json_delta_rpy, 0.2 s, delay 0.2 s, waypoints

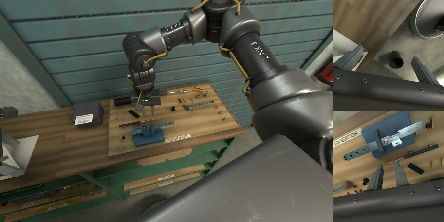R 497 -137 127, 0 -1 -100, 37 93 -1, 25. L 469 303 191, 0 0 -100, -97 -23 0, 110. Base. Head -27 50. Camera 119 -35 597, 57 -29 -76, -45 -89 0

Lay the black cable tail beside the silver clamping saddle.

{"right": {"position": {"x": 27.0, "y": 31.2, "z": -10.0}, "rotation": {"roll": 0.4, "pitch": 0.0, "yaw": -36.6}}, "left": {"position": {"x": -0.6, "y": 1.2, "z": -0.6}, "rotation": {"roll": -0.1, "pitch": 0.0, "yaw": 0.0}}, "head": {"pan": 0.2, "tilt": 0.0}}
